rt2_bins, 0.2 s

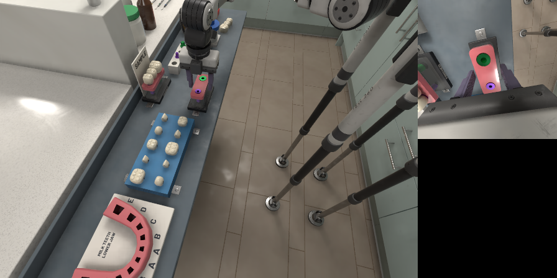R 601 194 926, 0 1 -100, -99 -16 0, 56. Base. Camera 378 669 1403, 21 -50 -84, -93 -37 -1

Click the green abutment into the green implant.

0 128 128 133 128 128 128 125 128 128 128
